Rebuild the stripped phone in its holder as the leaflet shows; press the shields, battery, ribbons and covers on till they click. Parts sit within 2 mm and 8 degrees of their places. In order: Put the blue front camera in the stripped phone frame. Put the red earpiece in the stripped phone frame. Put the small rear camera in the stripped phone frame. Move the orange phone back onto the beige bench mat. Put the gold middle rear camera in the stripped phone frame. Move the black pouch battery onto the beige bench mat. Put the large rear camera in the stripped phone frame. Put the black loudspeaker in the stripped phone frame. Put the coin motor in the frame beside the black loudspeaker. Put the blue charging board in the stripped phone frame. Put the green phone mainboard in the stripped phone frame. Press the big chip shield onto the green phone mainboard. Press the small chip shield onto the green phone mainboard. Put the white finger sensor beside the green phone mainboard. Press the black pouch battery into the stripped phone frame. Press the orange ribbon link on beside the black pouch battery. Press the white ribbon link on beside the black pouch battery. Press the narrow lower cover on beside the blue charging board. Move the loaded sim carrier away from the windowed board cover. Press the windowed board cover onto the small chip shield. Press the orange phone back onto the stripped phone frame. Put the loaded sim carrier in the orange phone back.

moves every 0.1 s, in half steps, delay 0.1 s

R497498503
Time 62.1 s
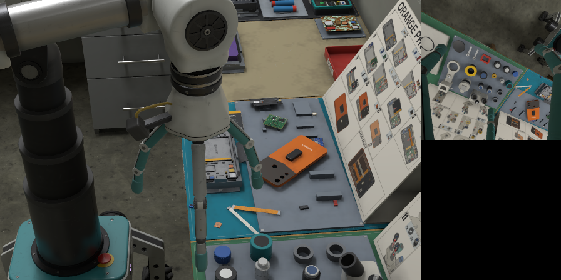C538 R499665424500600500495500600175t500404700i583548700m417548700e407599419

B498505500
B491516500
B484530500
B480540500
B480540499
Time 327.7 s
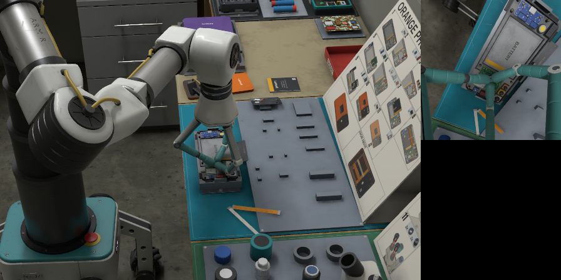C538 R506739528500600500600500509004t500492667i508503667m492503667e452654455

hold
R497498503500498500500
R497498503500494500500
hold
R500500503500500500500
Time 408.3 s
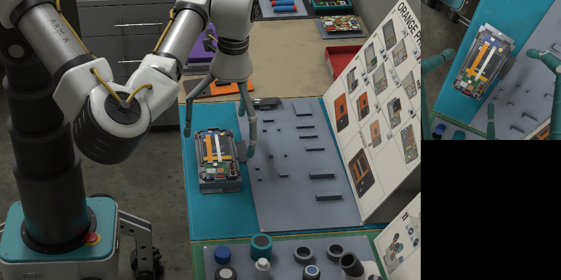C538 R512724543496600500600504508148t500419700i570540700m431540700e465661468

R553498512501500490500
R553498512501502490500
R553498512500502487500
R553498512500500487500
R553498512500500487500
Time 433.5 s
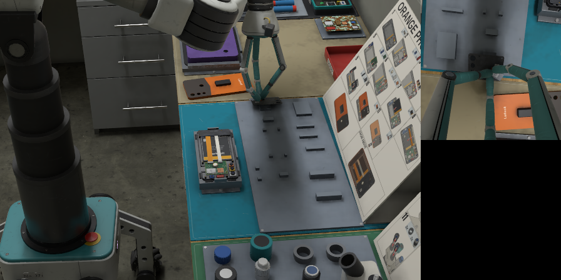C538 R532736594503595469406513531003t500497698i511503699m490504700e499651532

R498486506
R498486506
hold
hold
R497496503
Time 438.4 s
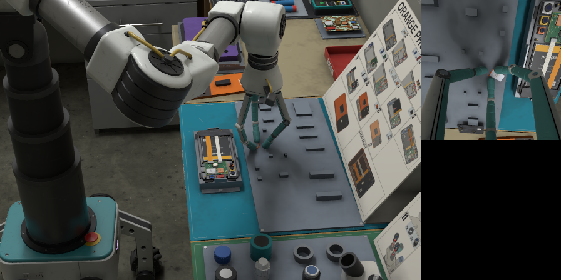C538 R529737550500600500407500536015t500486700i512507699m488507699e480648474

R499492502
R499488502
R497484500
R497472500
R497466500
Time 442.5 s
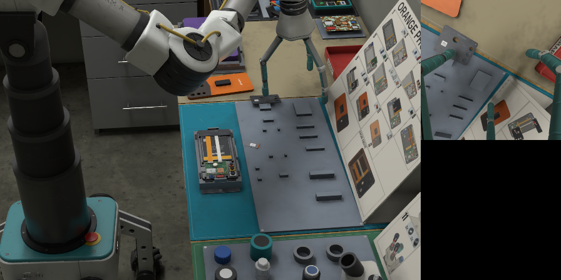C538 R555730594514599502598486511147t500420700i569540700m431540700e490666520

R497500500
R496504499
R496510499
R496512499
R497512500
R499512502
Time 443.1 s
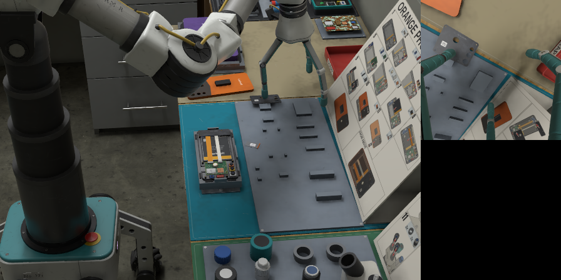C538 R555732594514599502598486511147t500420700i569540700m431540700e490667520

R499510502
R497510503
R499498502
hold
hold
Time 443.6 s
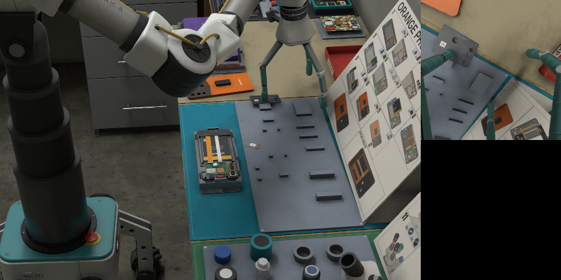C538 R555733594513599502598487511147t500420700i569540700m431540700e490667520

hold
hold
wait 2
R497498497t500500499
R497500492
R498500487
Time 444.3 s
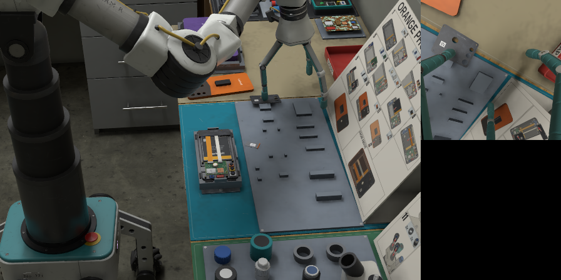C538 R555733594514599502598486511147t500420700i569540700m431540700e490667520

R497500485
R497500482t500500501
R497500479
R497502479t500501501
R497502479
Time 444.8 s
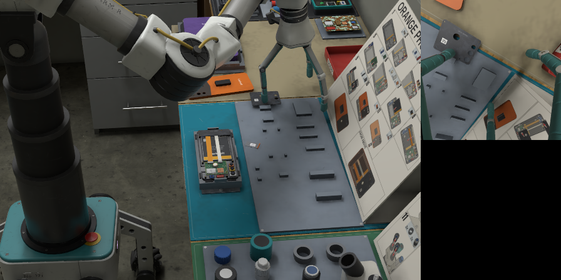C538 R555733591513599502599487511147t500419699i569540700m431540700e489667517

R499500480
R499500483
hold
hold
hold
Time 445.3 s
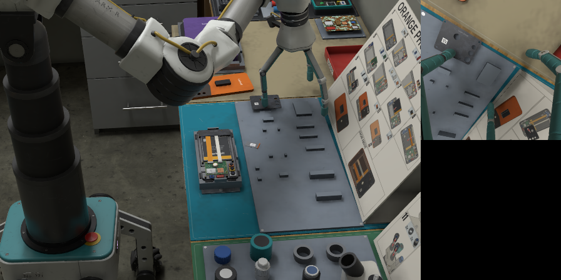C538 R554733587513599502599487511147t500420700i569540700m431540700e488667514

hold
R498498499
R498494499
R500488500
R499482502
R500474503
R499472502
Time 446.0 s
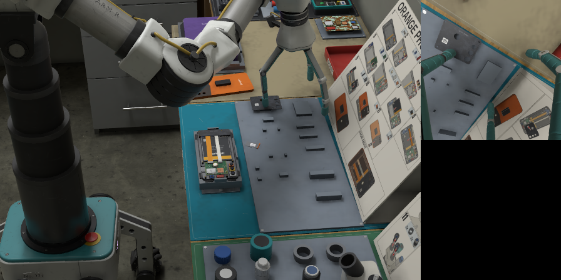C538 R555732586513599502598486511146t500420700i569540700m431540700e488667513

R499476502
hold
hold
hold
hold
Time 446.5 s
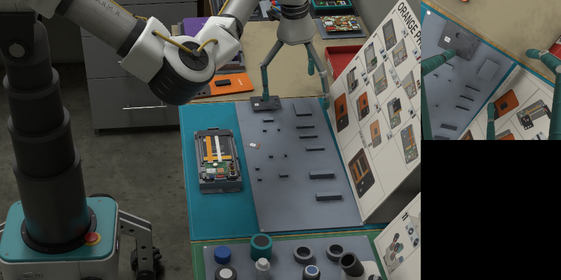C538 R555728586514599502598486511146t500420700i569540700m431540700e489666513

R497496503t500505500i496498500m504498500
R497492503t500510500i491495500m509495500
R497488503t500511500i490494500m509495500
R497486500t500511500i490494500m509495500
R494484500t500511500i490494500m509495500
R489484501t500511500i490494500m509495500
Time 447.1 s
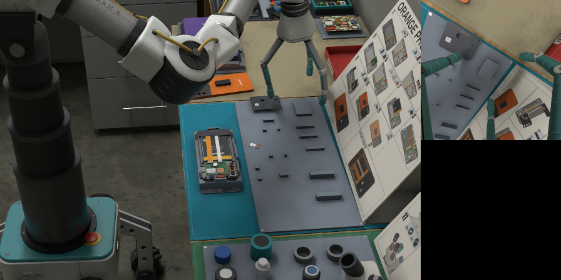C538 R554726587514599502598486511115t500437700i555532700m444532700e489666513

R483486504t500511500i490494500m510494500
R478490504t500511500i490494500m510494500
R473494503500500503500t500511500i490494500m510494500
R470498504499500504500t500512500i490494500m510494500
R468498504500502506500t500512500i490494500m510494500
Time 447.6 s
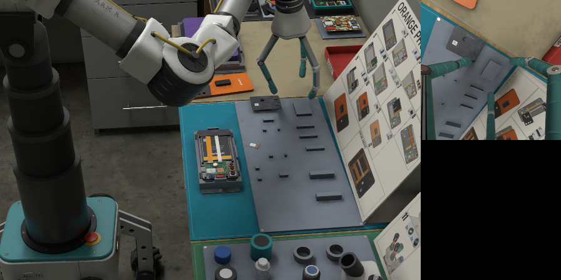C538 R551725587513599502598487511082t500453700i540523700m458524700e489666512

R464498506500502506500t500503499i496498499m503498499
R462498504499502507500t500512498i485491497m515491497
R459498504499502507500t500502500i498499500m504498500
R459498504498502509500t500509499i490494499m511494499
R456500505498502509500t500497501i505503501m496502501
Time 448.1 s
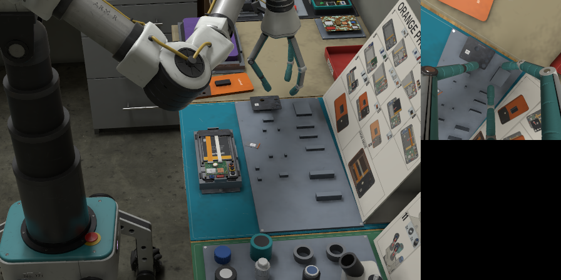C538 R543725587509600502599491510053t500466699i528516699m472516699e487668511

R449508507498502511500
R444522507498502511500i506504501e488514495
R452536506499502510500
R466546505499502507500t500499500
R482536503
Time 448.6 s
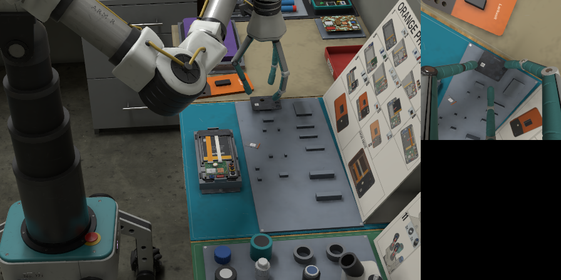C538 R533729588502600500600498509059t500464700i531518699m469518699e485671511

hold
R496506502499500502500
hold
hold
hold
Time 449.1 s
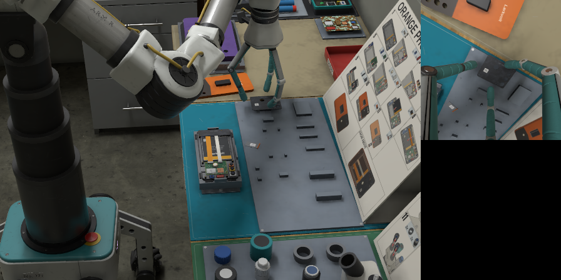C538 R532733588500600500600500508059t500464700i531518699m469518699e484672511

R499506502
R499512502
R497516503
R497512503
hold
R499502502
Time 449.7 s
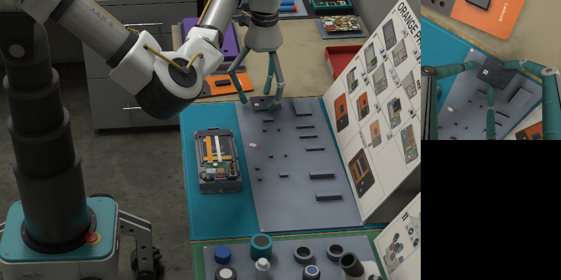C538 R532735588500600500600500508059t500464700i531518699m469518699e483673512

R499500502
hold
hold
Rt500502500i499499500m501500500
Rt500507500i494496500m506497500
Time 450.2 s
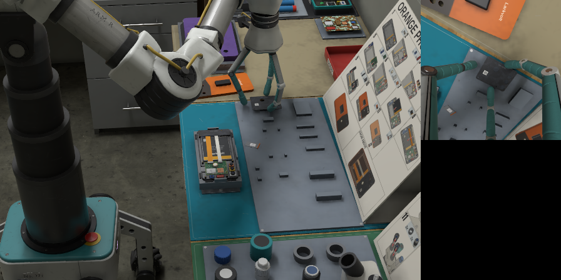C538 R532736588500600500600500508059t500464700i531518699m469518699e483673512

Rt500512500i490494500m510495500
Rt500512500i490494500m500501500
Rt500502500i498500500m501500500
Rt500501499i493498498m507497499
Ri493498498m510496499
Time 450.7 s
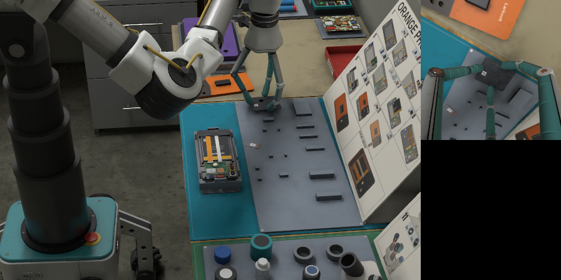C538 R532735588500600500600500508045t500476700i526514700m470516699e483673512

Ri493498498m509496498
hold
hold
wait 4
R499496502
R497490500
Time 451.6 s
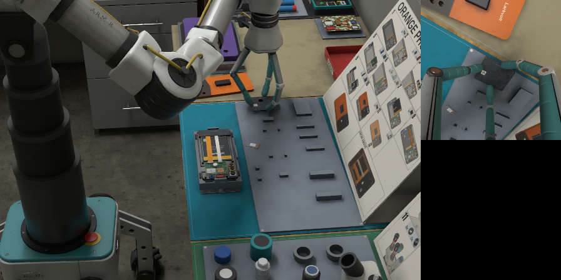C538 R532736588500600500600500508045t500476699i527513699m471514699e483673512

R496472499
R494454489
R480444459e504472443
R473450440e501464422
R476468448e499470433
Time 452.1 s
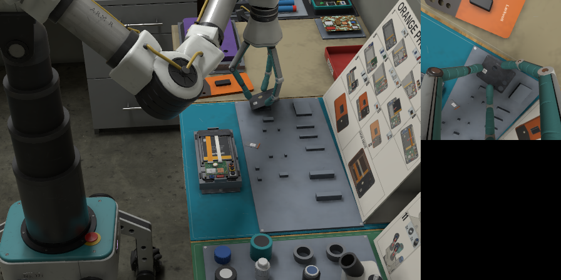C538 R531730586500600500600500508044t500476699i527513699m472513699e484672509

R485484474
hold
hold
R497498503500500500500
R499498502
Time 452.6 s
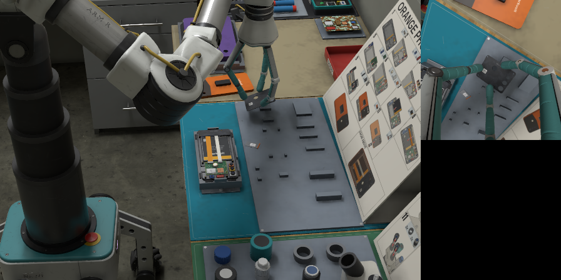C538 R528726580500600500600500508044t500476699i527513699m472513699e484668501

hold
R499498502
R492490493
R487480481e498486472
R473476448e492468435
R460482412e473464400
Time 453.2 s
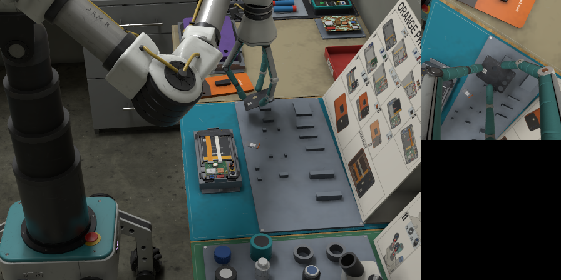C538 R527725578500600500600500508044t500476699i527513699m472513699e483668500

R444490378e447466372
R434496359500502500500
R429498349
R428498345
R429500349
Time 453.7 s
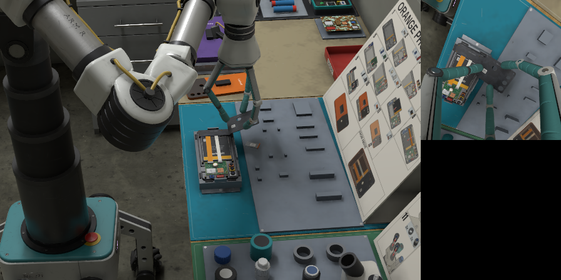C538 R516724552501600500600499507044t500476699i527513699m472513699e473661475

R433502355499502502500
R445516384
R462532422
R479534460
R490524484
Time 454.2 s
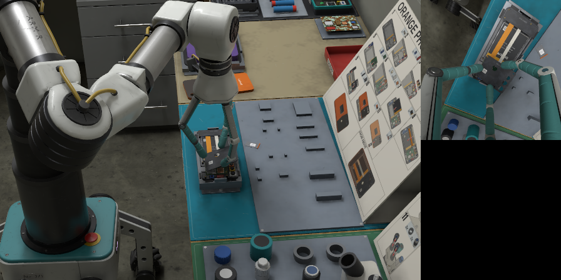C538 R505727527501600500600499507044t500476699i527513699m472513699e452651453

hold
hold
R499500502
hold
hold
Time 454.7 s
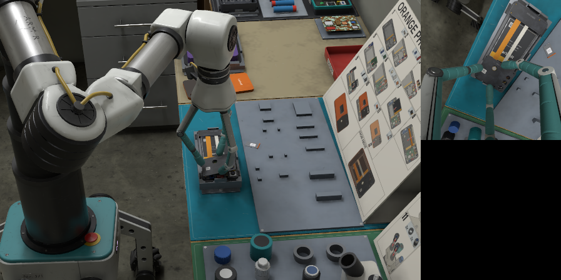C538 R504729526500600500600500506044t500476699i527513699m472513699e450651452

hold
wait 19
R499498502500498500500
R500500500500496500500
R498502499
R498504499
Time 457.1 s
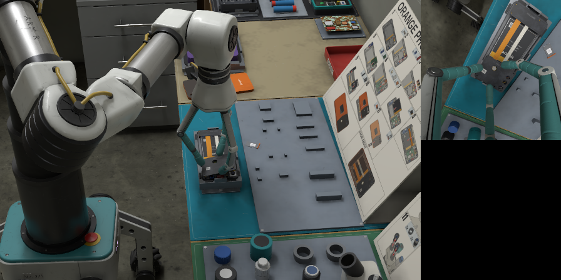C538 R505729526500600500600500508044t500476699i527513699m472513699e450651452

R497506500
R499506502
R499506502
R499506502
R499506502
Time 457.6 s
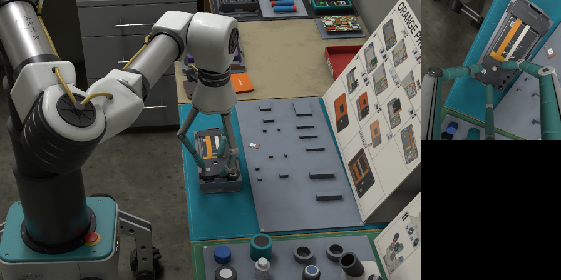C538 R505730526500600500600500508044t500476699i528514699m473512699e450651452

R499506502
R497504503
R497506503
hold
R499498502
hold
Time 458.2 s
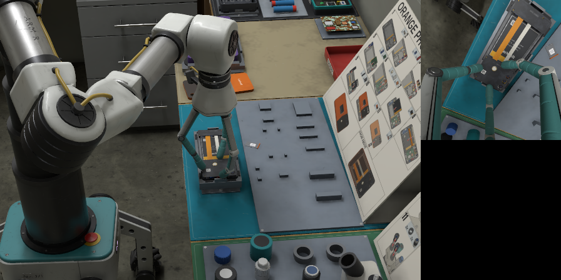C538 R505731525500600500600500508044t500476699i528513699m472512699e450652452

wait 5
R497504503
R497508503
R497512503
R496514502
R496516502
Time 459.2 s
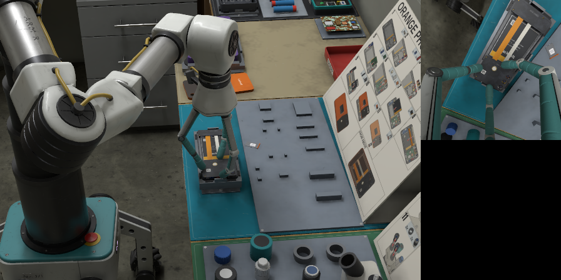C538 R505731525500600500600500508044t500476699i528513699m472512699e450652453

hold
Rt500501500
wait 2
R496510502i493499500
R496504502t500497500i496501500m504501500
R496502502t500492501i501503501m500504501
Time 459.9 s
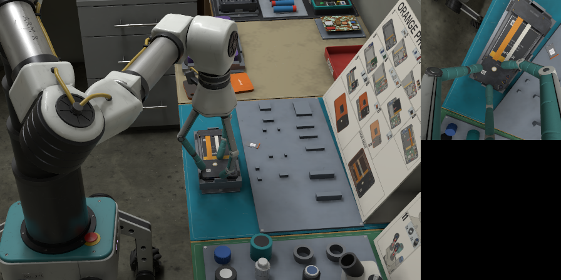C538 R505732525500600500600500508044t500476698i528513698m472512698e450652453

R496500502t500490501i503505501m498505501
R496496502t500490501m498505501
R499492502t500496500i503505501m497505501
R500486503t500499500i503505501m497505501
R500484503m498503501
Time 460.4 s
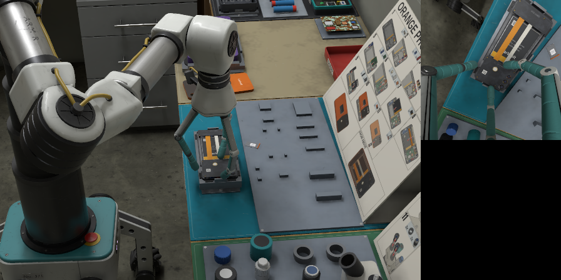C538 R504731525500600500600500508057t500464699i530518699m470518699e450652452

R497486503i500499500m499500500
Rm501498500
hold
hold
hold
R498480511t500505500i495497500m505497500
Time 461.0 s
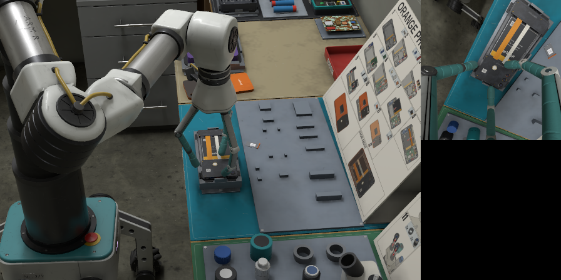C538 R505730525500600500600500508058t500465699i531518699m470518700e450651452

R501466527500498500500t500510500i491495500m510494500
R502466568t500511500i490494500m511494500
R501478609500496500500t500501501i499499500m501499500
R502490644500494500500t500507498i490494497m510494497
R504496664498492499500t500502500i498499500m503498500
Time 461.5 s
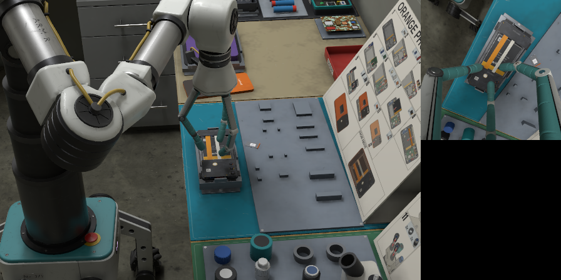C538 R505725537500600500600500510038t500474700i522513699m479512700e456654457

R504496673498492499500t500504500i497498500e592562627
R503498674500492500500t500501500i498499500m502499500e591546634
R503496674500490500500t500513496i483490494m517490493e595518632
R503498674500490500500t500502500i498499500m503499499e588508637
R503496674501490498500t500508498i491495497m508495497e590486638
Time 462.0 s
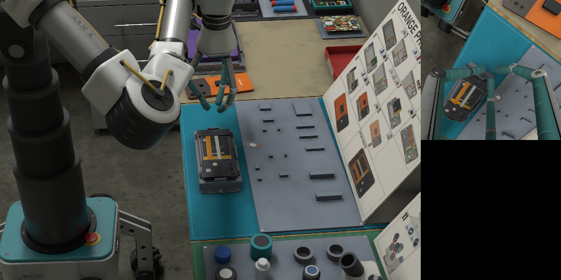C538 R506725571500600500599500516009t500485697i508505696m493504696e475666483

R503500671501492498500t500494503i510506504m489507504e577482640
R502510663501492498500m491505503e558490638
R501524646e535504628
R501540606501496498500
R499548562
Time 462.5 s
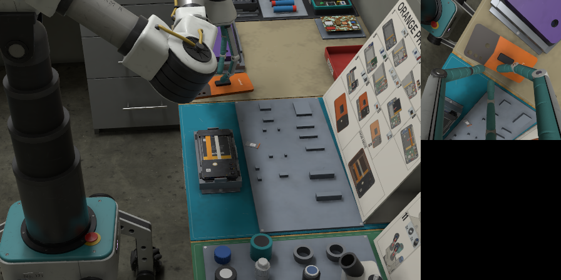C538 R507728604500600499598500521027t500480700i517510699m483510699e490665513

R499538526501498498500
R498522509
hold
R499502502
hold
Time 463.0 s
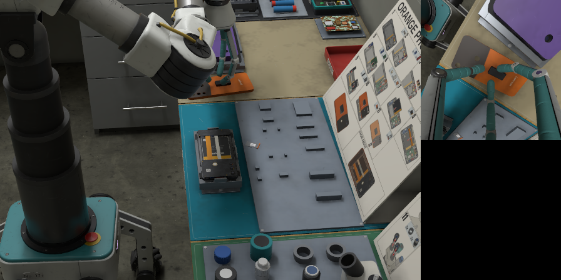C538 R507734609500600500598500522027t500480700i518510700m483510699e489668520

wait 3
R499502502
R499506502
R497510503
R497510503
R497510503
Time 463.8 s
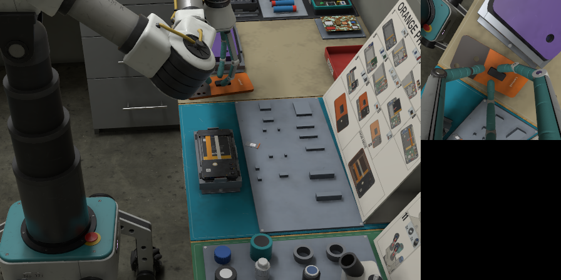C538 R507735610500600500598500522027t500480700i518510700m483510699e489668520

R499510502
R499510502
R499508502
R497508500
R499498502
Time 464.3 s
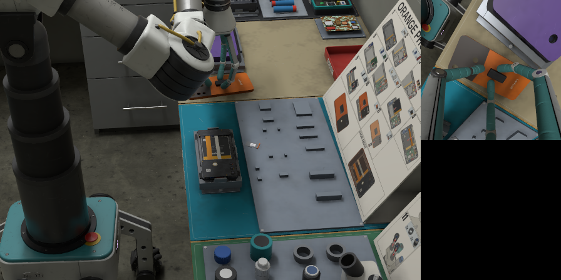C538 R507737610500600500598500522027t500480700i518510699m483510699e489669520

Rt500499500
R499498502
hold
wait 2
Rt500503500i498499500m502499500
Rt500509500i493496500m507496500
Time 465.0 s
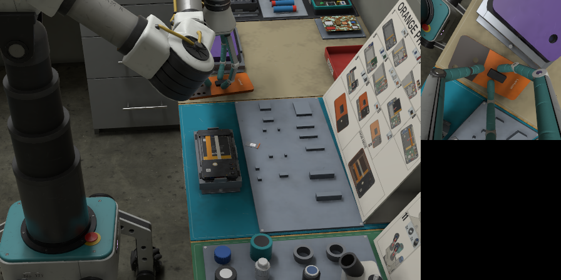C538 R507737610500600500598500522028t500479700i518510699m482510699e488669520

R497500500t500502499i498499499m502499499
Rt500506498i492495497m508495497
R497502500t500507497i488493495m512493495
Rt500508498
R497500503
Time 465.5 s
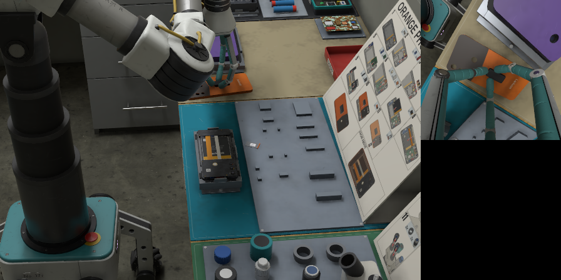C538 R507737609500600500598500522014t500488698i513506698m487505698e488669520

Ri488496497m512496497
hold
R499502502
R499502502
hold
R499500502
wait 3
R499498502
hold
R499494502
R499488502
R497472500
R498454493500498500500m513497496
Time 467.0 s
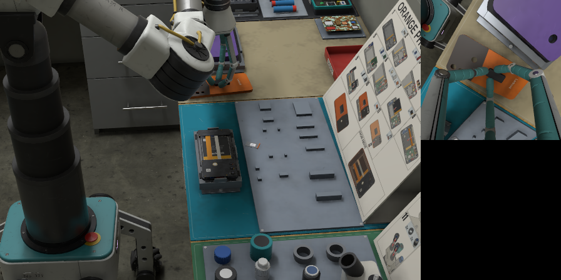C538 R507736610500600500598500522014t500488698i513506699m487506699e488669520

R498432472500488500500
R500420442500474500500
R497430402500454500500t500504499i487497496
R496452370499434502500
R496474351499418502500
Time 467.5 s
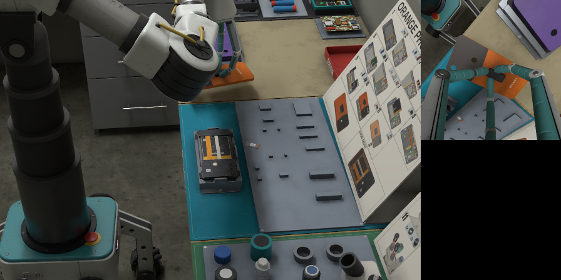C538 R507723599501600501593499538014t500488698i513506699m487506699e490663512

R496486343499406502500i487496495e466438347
R496494343499400502500e453434346
R494496342499396502500e441432351
R494498342499396502500e429434359
R496498343500400500500i487497496e416436367
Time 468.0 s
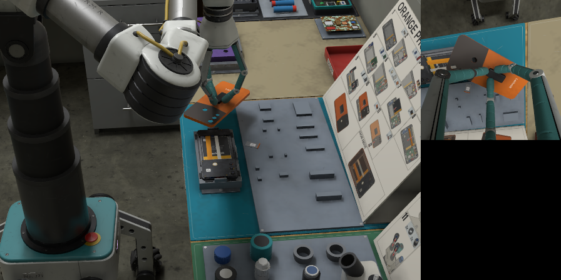C538 R507721567500600501549499587014t500488698i513506699m487506699e483652481

R496508351498412499500e413440383
R495518369498426499500
R496532407497448500500
R497542445499466502500
R498534477499482502500
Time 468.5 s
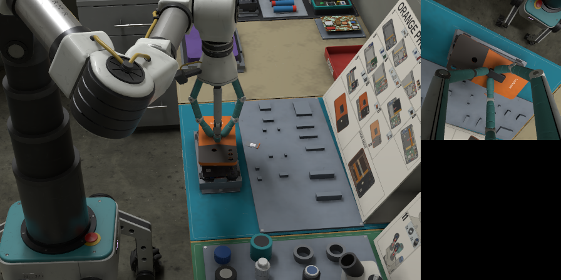C538 R506725540500600500497500600014t500488698i513506699m487506699e468641459

Rt500503499
hold
R497500500498498499500
hold
Rm513496495
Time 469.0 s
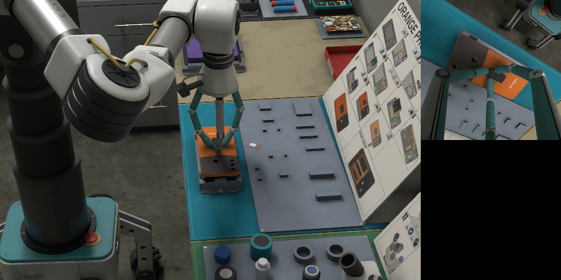C538 R506729538500600500492500600014t500488698i513506699m487506699e466641457

hold
R497498503
R499500504
R498502506
R499504504
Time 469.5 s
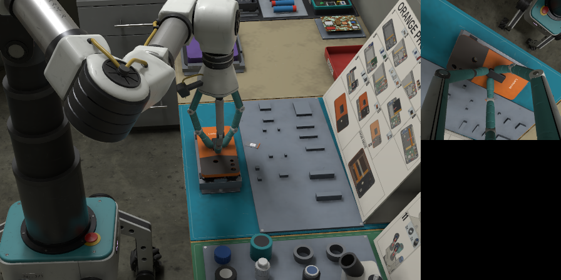C538 R506729538500600500491500600014t500488698i513506699m487506699e466642458

R497504503
R499504502
R499504502i486497495m513497496
R499504502
R499506502
